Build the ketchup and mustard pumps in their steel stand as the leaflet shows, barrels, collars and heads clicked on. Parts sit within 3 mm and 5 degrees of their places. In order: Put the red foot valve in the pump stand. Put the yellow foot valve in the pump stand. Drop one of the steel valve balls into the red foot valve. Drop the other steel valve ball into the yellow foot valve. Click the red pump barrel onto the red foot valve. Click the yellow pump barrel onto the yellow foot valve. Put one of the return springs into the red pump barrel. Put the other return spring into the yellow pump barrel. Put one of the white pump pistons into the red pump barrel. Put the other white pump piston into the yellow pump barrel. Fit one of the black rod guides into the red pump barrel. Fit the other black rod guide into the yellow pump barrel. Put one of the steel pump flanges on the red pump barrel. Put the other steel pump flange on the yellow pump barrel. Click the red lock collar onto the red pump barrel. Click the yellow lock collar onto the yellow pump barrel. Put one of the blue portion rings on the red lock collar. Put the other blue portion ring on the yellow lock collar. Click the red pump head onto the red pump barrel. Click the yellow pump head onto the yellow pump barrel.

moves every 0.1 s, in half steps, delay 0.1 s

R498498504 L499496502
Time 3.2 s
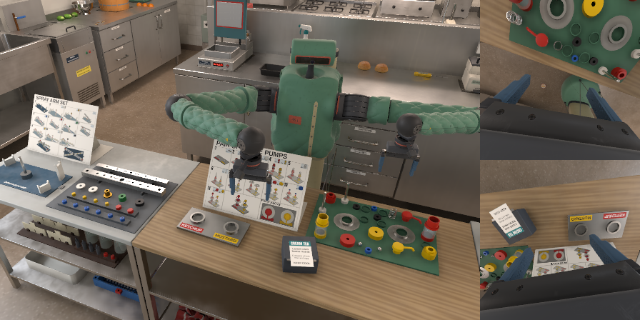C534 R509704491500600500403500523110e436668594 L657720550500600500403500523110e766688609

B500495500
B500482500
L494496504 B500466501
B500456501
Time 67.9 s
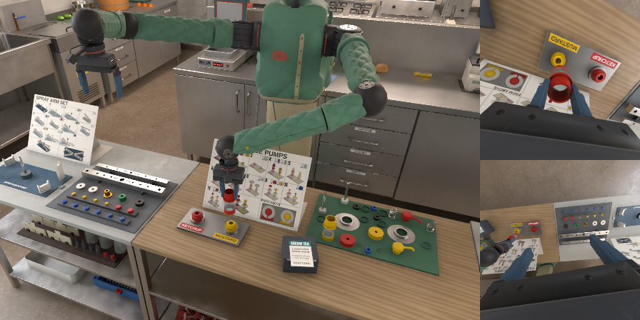C534 R390624520500600500403500523110e380596644 L487727519500600500403500524039e607630534

L393516530e376536529
L403518527e390538533
L413518523e395540535
L444518516e428536529
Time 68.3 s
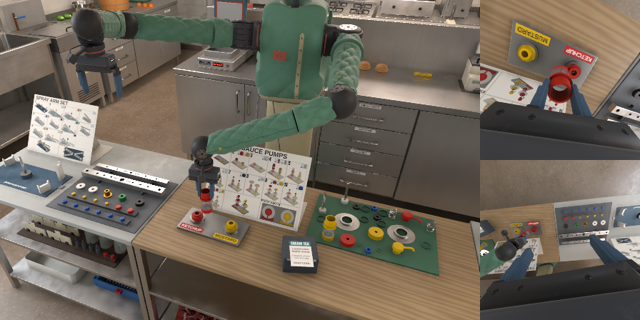C534 R390624520500600500403500523110e380596644 L464731524500600500403500524039e585635539

L473514508e455528521
L492508503
hold
hold
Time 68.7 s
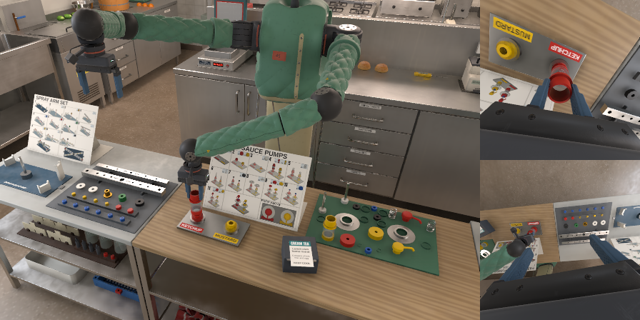C534 R390624520500600500403500523110e381596644 L456735526500600500403500524039e576639542

L504496502
hold
hold
L504496502
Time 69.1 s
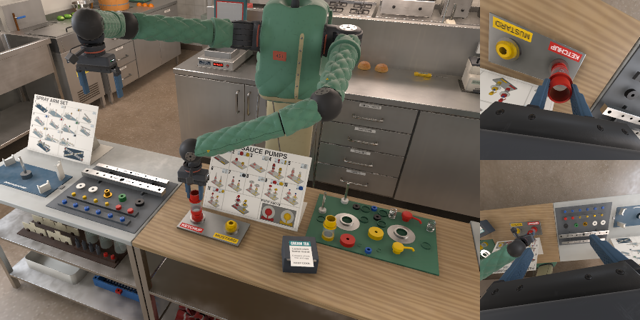C534 R390624520500600500403500523110e380596644 L456735526500600500403500524039e576639542

L506498500
hold
hold
hold
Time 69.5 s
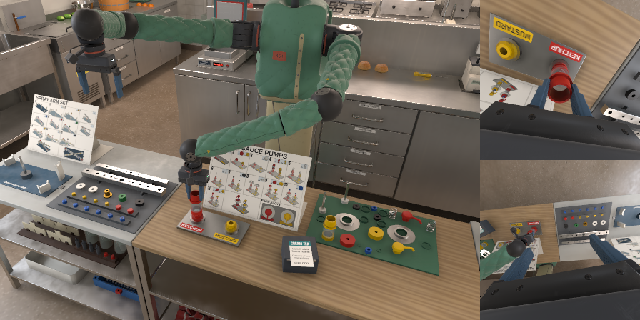C534 R390624520500600500403500523110e380596644 L456736526500600500403500524039e577639541

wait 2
L504498502
L504502502
L504506502
L502506501
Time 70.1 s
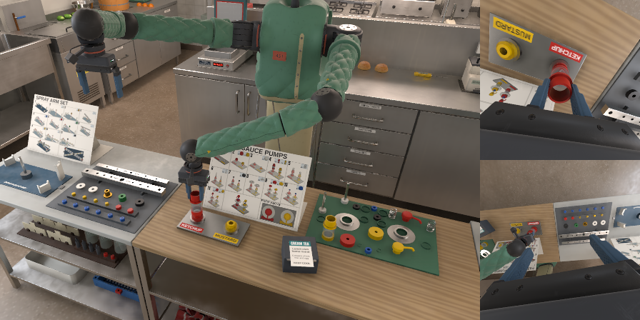C534 R390624520500600500403500523110e380596644 L456736526500600500403500524039e577639542

L502506501
L504506502
L504508502
L504510502
